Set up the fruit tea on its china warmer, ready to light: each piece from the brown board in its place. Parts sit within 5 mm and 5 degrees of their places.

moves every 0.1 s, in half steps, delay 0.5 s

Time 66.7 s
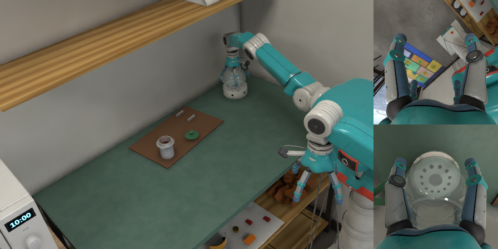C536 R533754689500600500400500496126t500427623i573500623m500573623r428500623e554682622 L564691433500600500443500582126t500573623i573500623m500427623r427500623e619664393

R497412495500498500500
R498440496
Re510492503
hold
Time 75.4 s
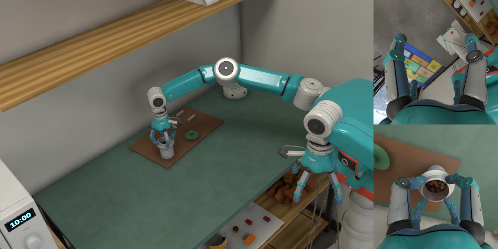C536 R448753572500600500406500466051t500468623i532500623m500533623r467500623e519685582 L564691432500600500443500582126t500573623i573500623m500427623r427500623e619664393

R538444551500496500500
R552452570500494500500
R559462580
R562470586498496499500
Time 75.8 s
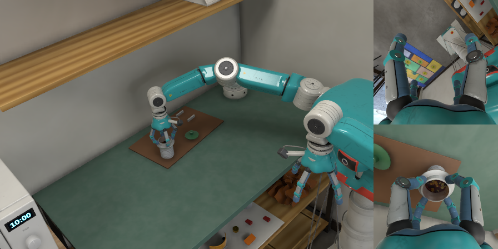C536 R448752572500600500406500466051t500468623i532500623m500533623r467500623e519684582 L564691433500600500443500582126t500573623i573500623m500427623r427500623e619664393

R562472583498494499500
R562472583501494498500
R562472583501494498500
R561474584
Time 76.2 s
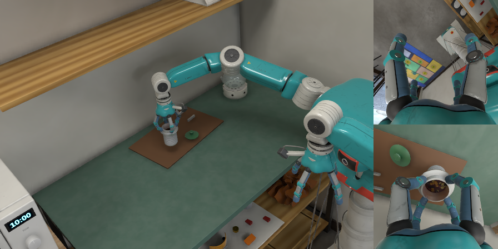C536 R455741582500600500407500463051t500468623i532500623m500533623r467500623e526677593 L564691433500600500443500582126t500573623i573500623m500427623r427500623e619664393

R561474584500496500500
R562472583500494500500e556536545
R562472583498494499500
R560474582500496497500
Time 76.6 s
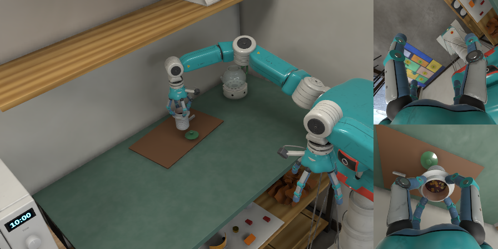C536 R469735600500600500409500459051t500468623i532500623m500533623r467500623e540678611 L564691433500600500443500582126t500573623i573500623m500427623r427500623e619664393

R562474583501496498500
R562474583500494500500e551504520
R563474584500494500500e547482515
R562472583501496498500e544476509
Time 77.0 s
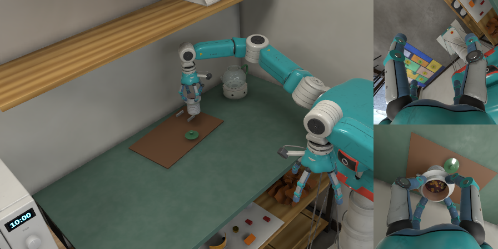C536 R482729619499600500410499456051t500468623i532500623m500533623r467500623e554684622 L564691433500600500443500582126t500573623i573500623m500427623r427500623e619664393

R560472582501496498500e536482506
R560474582500494500500e529490505
R561474584500494500500e520496503
R561472584500496500500e512494502
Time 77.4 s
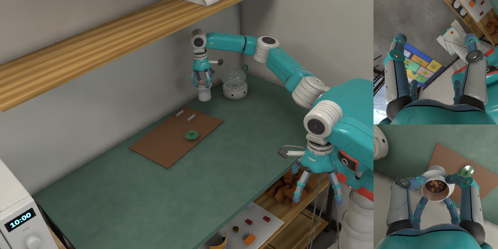C536 R495724637500600500412499452051t500468623i532500623m500533623r467500623e565688628 L564691433500600500443500582126t500573623i573500623m500427623r427500623e619664393

R562472583500496500500e500490500
R562476583501494498500
R559478580501494498500
R547486566500496500500
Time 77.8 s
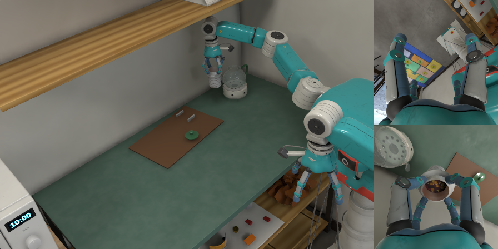C536 R509718656500600500414500449051t500468623i532500623m500533623r467500623e574684630 L564691433500600500443500582126t500573623i573500623m500427623r427500623e619664393

R537496553500496500500
R532502541
R523510526
R516514515501498498500
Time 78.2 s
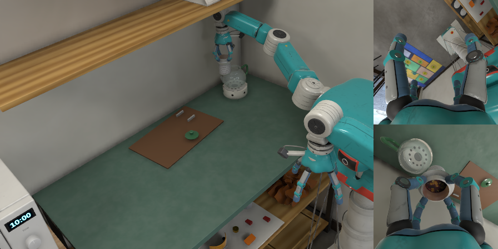C536 R523713675500600500416500445051t500468623i532500623m500533623r467500623e574682629 L564691433500600500443500582126t500573623i573500623m500427623r427500623e619664393

R508508509
hold
hold
R500498500
